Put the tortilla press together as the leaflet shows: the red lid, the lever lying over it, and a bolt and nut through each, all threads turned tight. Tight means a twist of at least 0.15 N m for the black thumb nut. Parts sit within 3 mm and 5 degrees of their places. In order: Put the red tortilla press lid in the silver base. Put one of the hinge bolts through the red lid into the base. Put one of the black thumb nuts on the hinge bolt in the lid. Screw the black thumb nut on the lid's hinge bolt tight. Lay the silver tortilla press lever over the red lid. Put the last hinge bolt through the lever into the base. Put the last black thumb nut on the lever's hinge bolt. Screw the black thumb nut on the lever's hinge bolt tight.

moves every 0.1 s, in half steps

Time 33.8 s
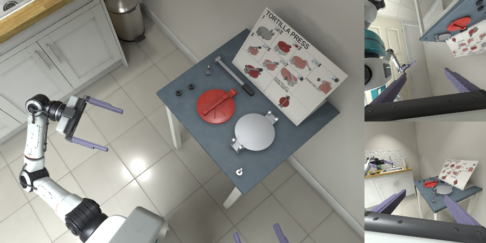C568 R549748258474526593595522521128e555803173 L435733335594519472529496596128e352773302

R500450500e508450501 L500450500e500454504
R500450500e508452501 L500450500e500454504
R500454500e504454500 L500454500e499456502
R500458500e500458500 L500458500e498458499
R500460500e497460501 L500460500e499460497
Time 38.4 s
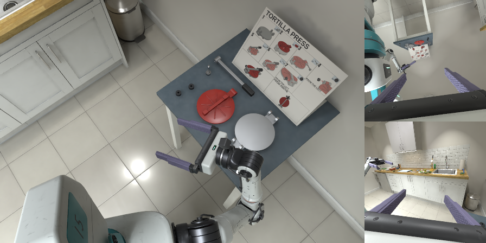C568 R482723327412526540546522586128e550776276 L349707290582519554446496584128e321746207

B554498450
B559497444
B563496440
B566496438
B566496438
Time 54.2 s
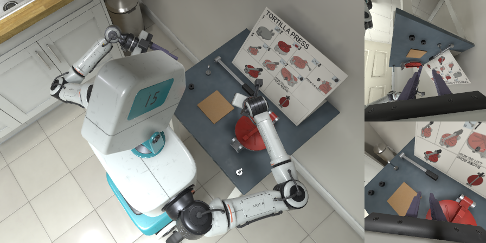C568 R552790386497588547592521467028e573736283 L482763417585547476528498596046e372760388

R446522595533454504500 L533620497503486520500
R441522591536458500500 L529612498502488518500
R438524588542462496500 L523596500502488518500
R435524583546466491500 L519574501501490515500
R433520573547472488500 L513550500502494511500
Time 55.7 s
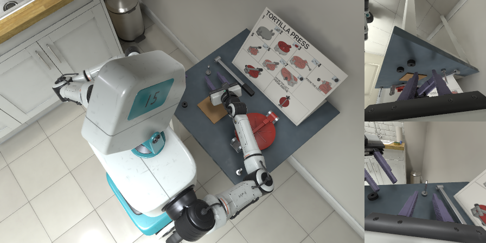C568 R522799425468544584593500536048e556760295 L492797415576564489515500599046e374761390

R497504508 L495500490500504500500
R492508516 L491500478498510499500
R488516527 L484500458497516501500
R484520537 L478498439497522501500
R485520535 L477500430500524500500
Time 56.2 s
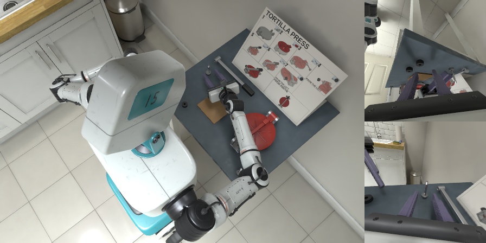C568 R520802431467544584593500536048e552761301 L488797407574565479526501597046e371759388

R487516529 L477500434500524500500
R492512521 L484502450501518498500
R498506512 L493502468501512498500
R500502504 L497502484500508500500
hold
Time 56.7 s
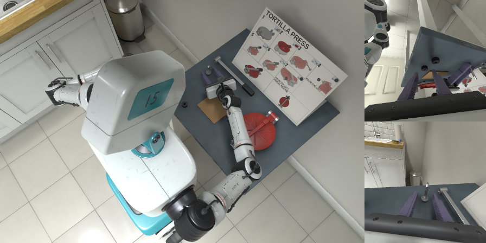C568 R518805436468544584593500536048e547761306 L485797395571564470539500592046e369758384

L500500500500500500500
R500500500500500500460
R500500500500500500460
R500500500500500500460
hold
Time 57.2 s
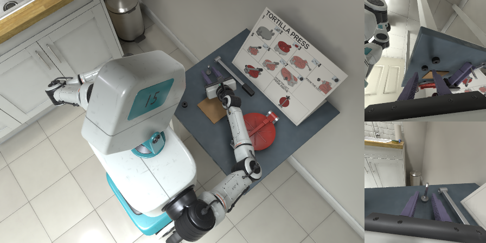C568 R518805436468544584593500536031e547761306 L485797395570564469540500592046e369758384

R500500500500500500469
hold
hold
R500492500
R500484500
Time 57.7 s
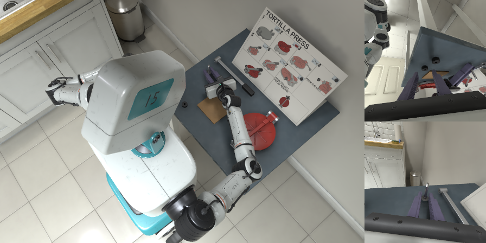C568 R518804436468544584593500536022e547761306 L485797395570564469540500592046e369758384

R500470500
R500460500
R500460500e521476501
R500466500
R500476500
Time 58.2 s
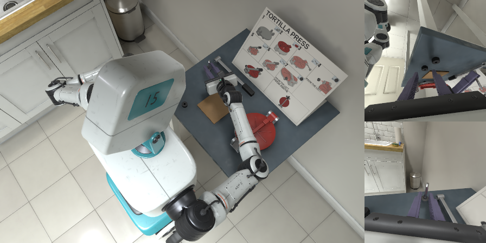C568 R518795436468544584593500536022e552756306 L485797395570564469540500592046e369758384

R500486500
hold
hold
hold
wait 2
R509496493497500497500 L505506498
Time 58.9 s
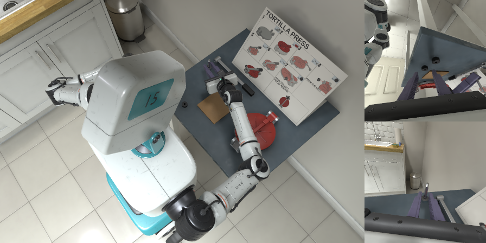C568 R518793436468544584593500536022e552755306 L485797395570564469540500592046e369758384

R521490484493500491500 L513512494
R540484468485500484500 L523520489
R558482453479500477500 L531528486
R578484437471498468500 L531528486
R591486427466498464500 L526522488
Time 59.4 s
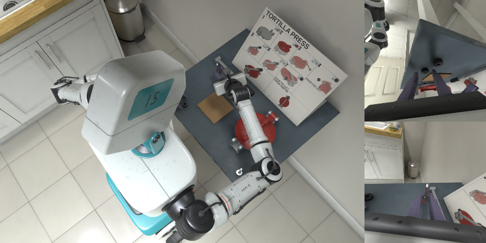C568 R530790425477562575592489537022e562745301 L491803392570564469540500592046e373762387

R600490420463498461500 L515514493
R601496416461498462500 L508508496500500500460
R602498414460498464500 L503504499500500500460
R603500412460496464500e519434490 L500502500500500500460
R603502410459496466500 L500500500500500500460
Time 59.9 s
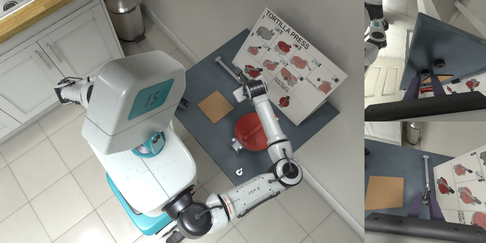C568 R555788405499585552586474544022e570727296 L493805391570564469540500592029e374763388

R601502411460498468500
R602504409460498470500
R600506409461498473500
R596512407460500475500
R594516407460502477500
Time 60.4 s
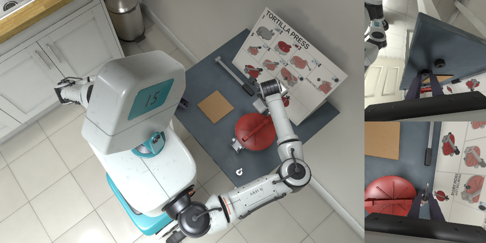C568 R581790380524595519577470557022e573717293 L493805391570564469540500592024e374763388

R586526410460504481500
R573536416461506484500
R554542435464508487500
R536540454470508489500
R519532473479506492500
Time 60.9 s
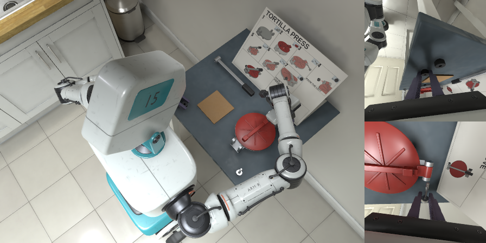C568 R601799358538591482576481562022e570720298 L493805391570564469540500592024e374763388

R507522488488502493500 L500498500
R501510496 L500492500
R498504499498500499500 L500484500
L500472500
L501460498
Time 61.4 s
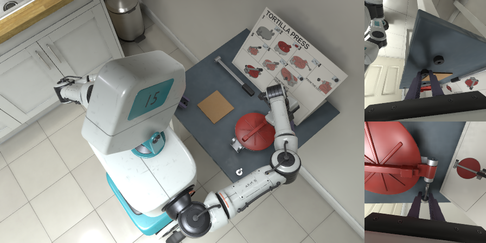C568 R602803356540588476576482562022e568722301 L493801391570564469540500592024e374762389

L500460500
L500466500
L500478500
L501488498
hold
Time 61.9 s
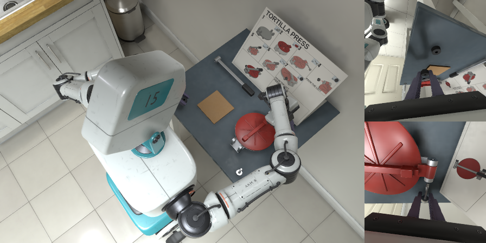C568 R602803356540588476576482562022e568722301 L493794391570564469540500592024e374760391

L500498500
hold
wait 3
R497498501
R496498505
R493498508
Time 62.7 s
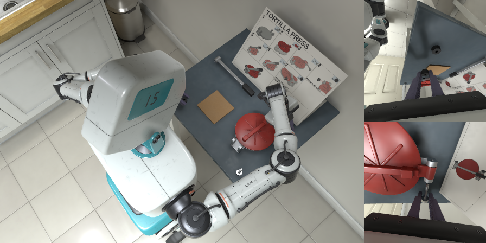C568 R602802357540588476576482562022e568722301 L493794391570564469540500592024e374760391

R493500508
R490500509
R490500511
R490500511
R491500512
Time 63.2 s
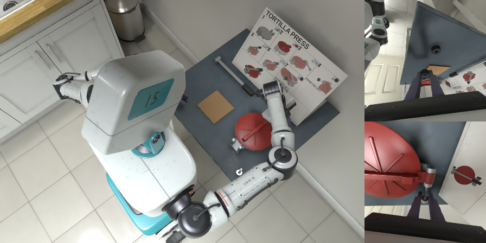C568 R599802360540588476576482562022e567722304 L493794391570564469540500592024e374760391

R491500512
R488500515
R486500516
R486498516
R486500516
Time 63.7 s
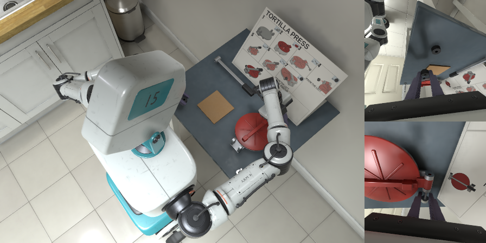C568 R596802363540588475576482562022e564723308 L493794391570564469540500592024e374760391

R486500514
R490498509
hold
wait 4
R500500500500500500510
R500500500500500500507
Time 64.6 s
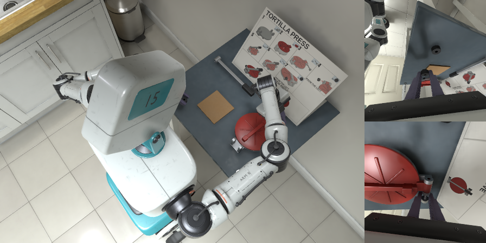C568 R594802366540588476576482562022e562723310 L493794391570564469540500592024e374760391

hold
hold
hold
hold
hold
hold
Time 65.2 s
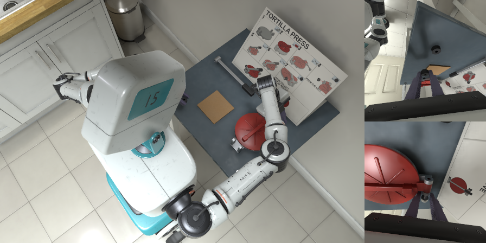C568 R594802366540588476576482562029e562723310 L493794391570564469540500592024e374760391

R501502498505498504500
R503502499511498510500
R503504497521496518500
R503506497532494524500
R503508497538492531500
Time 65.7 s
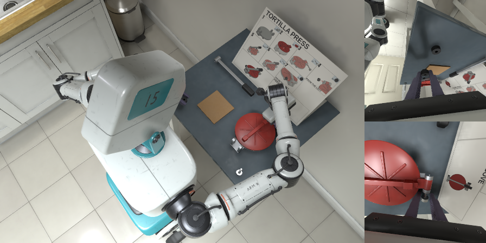C568 R595803365527596495577482562029e570722298 L493794391570564469540500592024e374760391

R503506497539492533500
R503504497541492534500
R502504494543492535500
R504502495541492534500
R504498495541492534500
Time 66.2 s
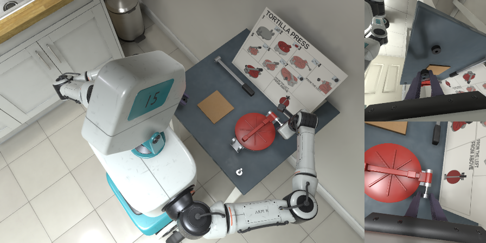C568 R596804364495594533577483561029e577729273 L493794391570564469540500592024e374760391

R504498495540492532500
R504498495535492528500
R503498497525494520500
R503498499517498513471
hold
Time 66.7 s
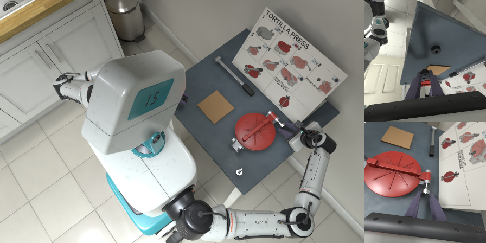C568 R597804363477581554578482560029e576737262 L493794391570564469540500592024e374760391

R500500500501500503500
hold
hold
hold
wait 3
R494498504499500497500
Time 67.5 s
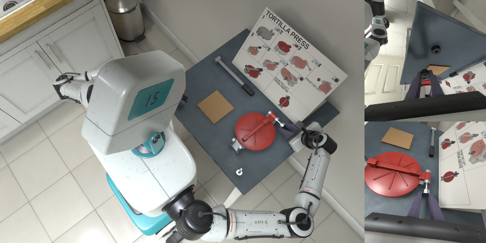C568 R597803363476581554578483560022e576737262 L493794391570564469540500592024e374760391

R490496509495502496500
R490496511493502495500
R490496509495502496500
R493496506
R494496504 L500500500
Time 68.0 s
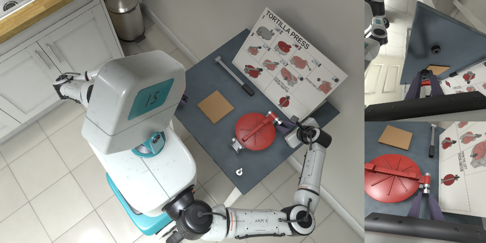C568 R595803365480584551579482559022e576736263 L493794391570564469540500592024e374760391

R495496502500500500500
R493498502
R496500500
R497502501
hold
